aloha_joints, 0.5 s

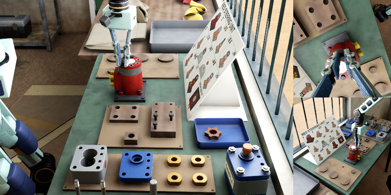R joints -31 27 -33 116 22 43 100, 457 25 968, 0 1 -100, -90 43 0, 13. Torso joints 401. Base. Camera 314 -1095 1527, 16 83 -53, 98 -21 -2
[-0.543, 0.474, -0.583, 2.026, 0.385, 0.749, 1.742, 0.10, 0.401, 0.000, 0.000, 0.000]

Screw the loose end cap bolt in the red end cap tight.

[-0.579, 0.489, -0.625, 2.018, 0.419, 0.768, 1.830, 0.21, 0.400, 0.000, 0.000, 0.000]
